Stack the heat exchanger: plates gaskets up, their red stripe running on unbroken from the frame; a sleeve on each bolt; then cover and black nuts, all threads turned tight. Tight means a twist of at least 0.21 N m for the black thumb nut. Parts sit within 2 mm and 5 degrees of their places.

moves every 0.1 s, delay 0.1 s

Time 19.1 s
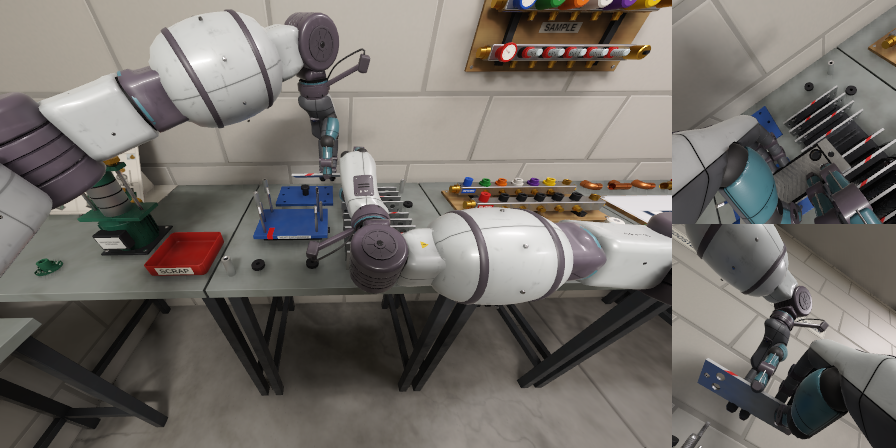C538 R503558368498538593499407538002t522548652i529570654m506570654e621560301 L490562376501587450498450413052t522480653i530408655m505408655e398528315 E499537

R501496493t500499500 Lt501484498
R505492486t500497500i500503500m500503500e505495497 Lt501484498i499510498
R519490483t500493500i500507500m500507500e519491486 Lt501483498
R533491485498500500500t500490500i500509500m500509500e532490474 L500499499
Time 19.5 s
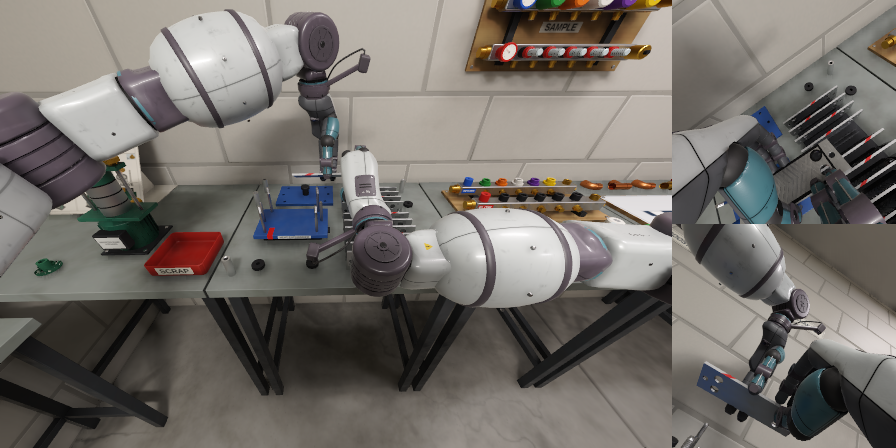C538 R505556364498538593499407538007t521545653i529572654m506573654e625558298 L490562376501587450498450413053t522481653i530408654m506408654e398528314 E499537

R537498487492500500500m500507501e534488470 L498499498502500500500t501482498i500511499
R531505488486500500500t500495501i500504501e529486473 L494500498504500500500
R521507489483500500500e521485480 L488500498506500500500
R514509489481500499500i500501500e514486486 L483501497508499500500
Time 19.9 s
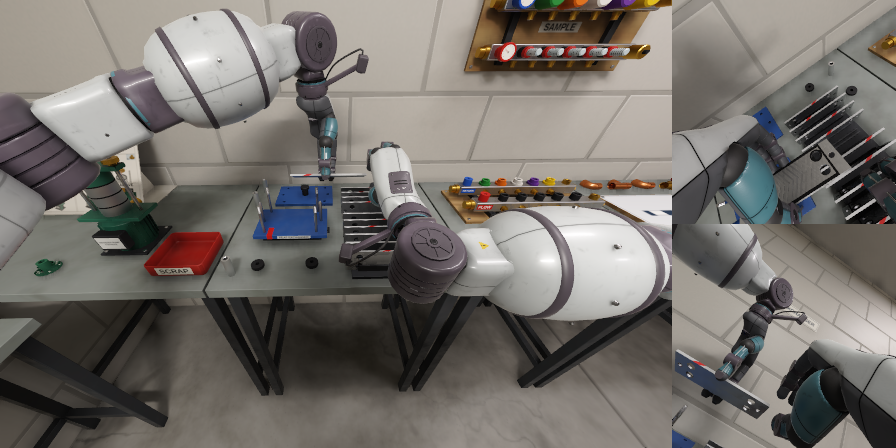C538 R519557359498551586499414551025t521536653i529581655m506581655e637553287 L488562376501589454498454411053t522481653i530408655m506408654e393528313 E499537

R511510489480500499500t500499500e512485489 L479502496511499500500t501484498i500510498
R511509489480500499500e510484490 L478501496513500500500t501485498i500509498m500506499
R512509490480501499500e510485491 L477502495513500501500t501486498
R512510490480501500500e509486491 L476502495513499501500i500508499
